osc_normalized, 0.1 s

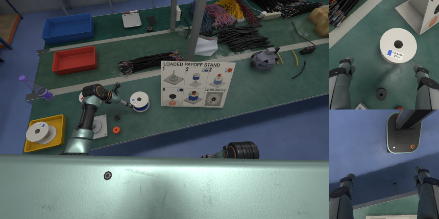R 198 -250 143, 0 0 -100, 0 100 0, 126, tips 0 -75 146, 12 74 147, -12 74 147. L 544 255 116, 38 -29 -88, -62 -78 0, 126, tips 0 75 145, 12 -74 147, -12 -74 147. Base. Camera 114 2 842, 45 1 -89, 2 -100 0

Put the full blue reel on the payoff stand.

[0.000, 0.000, 0.000, 0.000, 0.000, 0.000, -1.00, 0.000, 0.000, 0.000, 0.000, 0.000, 0.000, 0.000, 0.000, 0.000, 0.048, -0.125, -0.008, 0.000, 0.000, -0.086, -1.00, 0.000, 0.000, 0.000, 0.000, 0.000, 0.000, 0.000, 0.000, 0.000, 0.000, 0.000, 0.000]
